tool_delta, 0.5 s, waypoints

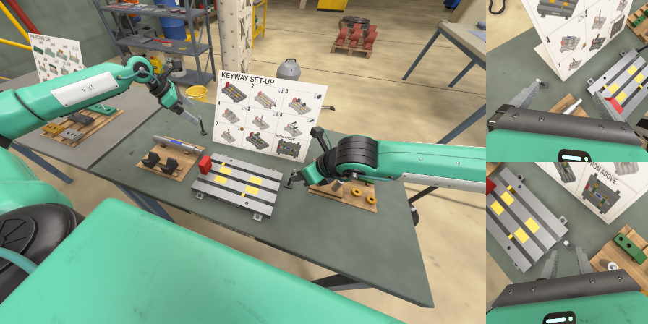R 185 457 314, -26 89 38, 82 0 57, 35. L -194 383 554, 52 83 19, 35 -1 -93, 110. Base. Camera 561, 0 78 63, 100 0 0

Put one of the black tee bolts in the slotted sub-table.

R503502570500500500500 L500500500 B500500500
